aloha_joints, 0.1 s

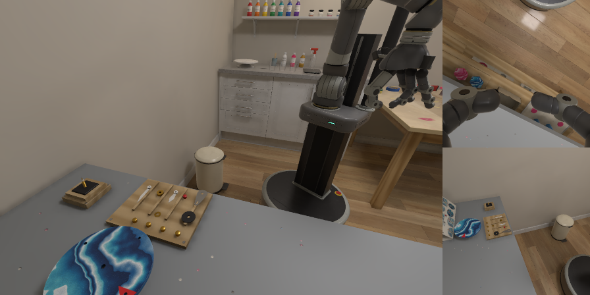R joints -9 8 35 97 -32 92 -132, 421 309 285, 0 0 -100, -86 50 0, 34, tips 0 -30 158, 30 125 157, 0 27 160, -30 125 157. Torso joints 650. Base. Camera 1200 428 486, -58 -64 -50, -75 66 1
[-0.154, 0.138, 0.614, 1.691, -0.558, 1.598, -2.306, 0.22, 0.000, -0.030, 0.158, 0.030, 0.125, 0.157, 0.000, 0.027, 0.160, -0.030, 0.125, 0.157, 0.650, 0.000, 0.000, 0.000]

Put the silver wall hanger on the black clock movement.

[-0.152, 0.141, 0.613, 1.689, -0.558, 1.600, -2.309, 0.23, 0.000, -0.030, 0.157, 0.030, 0.126, 0.157, 0.000, 0.027, 0.160, -0.030, 0.126, 0.157, 0.650, 0.035, -0.001, -0.039]
